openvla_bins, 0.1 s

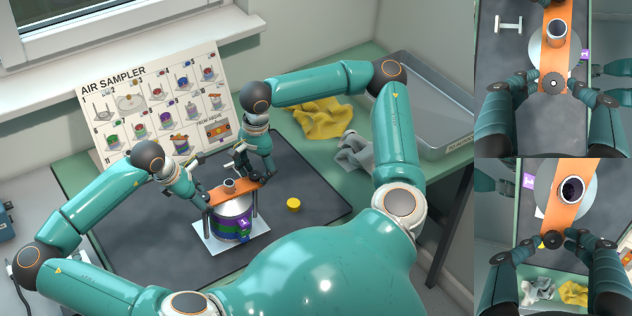R 43 39 1463, 1 72 69, -76 -45 48, 34, tips 0 -26 146, 12 25 146, -12 25 146. L -80 100 1428, 44 43 79, 50 60 -62, 41, tips 0 29 145, 12 -28 147, -12 -29 146. Base. Camera 1222, -1 -72 -70

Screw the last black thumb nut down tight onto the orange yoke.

128 128 128 127 95 96 70 128 128 128 128 128 128 128 128 128 128 128 128 128 128 128 53 128 128 128 128 128 128 128 128 128 128 128 128
